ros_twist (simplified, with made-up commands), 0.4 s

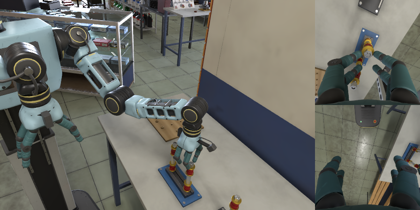R 412 -8 392, 0 0 -100, 0 100 0, 112, tips 19 -66 131, 19 66 131, -19 66 131, -19 -66 131. L 556 374 183, 1 0 -100, 14 -99 0, 24, tips 18 20 131, 19 -20 131, -19 -20 131, -19 20 131. Base. Camera 883 -94 802, -60 57 -57, 67 74 3

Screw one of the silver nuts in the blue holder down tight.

right_twist: {linear: {x: 0.000, y: -0.001, z: 0.000}, angular: {x: 0.00, y: 0.00, z: 0.00}}
right_gripper: {position: 0.112}
right_thumb: {thumb_x: 0.000, thumb_y: 0.000, thumb_z: 0.000}
right_index: {index_x: 0.000, index_y: 0.000, index_z: 0.000}
right_middle: {middle_x: 0.000, middle_y: 0.000, middle_z: 0.000}
right_ring: {ring_x: 0.000, ring_y: 0.000, ring_z: 0.000}
left_twist: {linear: {x: 0.026, y: -0.025, z: -0.002}, angular: {x: 0.00, y: 0.02, z: 1.89}}
left_gripper: {position: 0.018}
left_thumb: {thumb_x: 0.000, thumb_y: -0.015, thumb_z: 0.000}
left_index: {index_x: 0.000, index_y: 0.010, index_z: 0.000}
left_middle: {middle_x: 0.000, middle_y: 0.012, middle_z: 0.001}
left_ring: {ring_x: 0.000, ring_y: -0.010, ring_z: 0.000}
cmd_vel: {linear: {x: 0.000, y: 0.000}, angular: {z: 0.000}}
